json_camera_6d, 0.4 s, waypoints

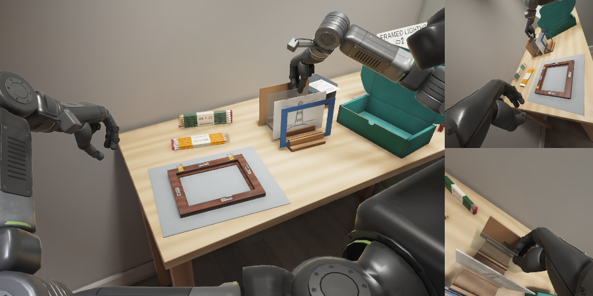R 237 -184 1022, 5 83 55, -35 -50 79, 0, tips 15 42 124, 24 54 125, 6 54 125, -9 41 59, -21 40 53. L -241 2 677, 11 69 71, -44 68 -59, 17, tips 15 -31 124, 23 -63 125, 6 -62 125, -10 -40 66, -22 -39 60. Base. Camera 608, -2 -80 -60
{"right": {"position": [0.237, -0.184, 1.022], "rotation": [-0.936, 0.230, -0.266, -0.348, -0.503, 0.791], "gripper": 0.000, "thumb": [0.015, 0.042, 0.124], "index": [0.024, 0.054, 0.125], "middle": [0.006, 0.054, 0.125], "ring": [-0.009, 0.041, 0.059], "little": [-0.021, 0.040, 0.053]}, "left": {"position": [-0.241, 0.002, 0.677], "rotation": [0.892, 0.251, -0.377, -0.440, 0.675, -0.592], "gripper": 0.017, "thumb": [0.015, -0.031, 0.124], "index": [0.023, -0.063, 0.125], "middle": [0.006, -0.062, 0.125], "ring": [-0.010, -0.040, 0.066], "little": [-0.022, -0.039, 0.060]}, "base": [0.000, 0.000, 0.000]}

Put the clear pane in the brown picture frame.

{"right": {"position": [0.232, -0.227, 0.991], "rotation": [-0.936, 0.230, -0.266, -0.348, -0.503, 0.791], "gripper": 0.000, "thumb": [0.016, 0.057, 0.118], "index": [0.022, 0.046, 0.122], "middle": [0.005, 0.046, 0.121], "ring": [-0.010, 0.042, 0.056], "little": [-0.021, 0.042, 0.051]}, "left": {"position": [-0.241, 0.002, 0.677], "rotation": [0.892, 0.251, -0.377, -0.440, 0.675, -0.592], "gripper": 0.017, "thumb": [0.015, -0.031, 0.124], "index": [0.023, -0.063, 0.125], "middle": [0.006, -0.062, 0.125], "ring": [-0.010, -0.040, 0.066], "little": [-0.021, -0.039, 0.060]}, "base": [0.000, 0.000, 0.000]}
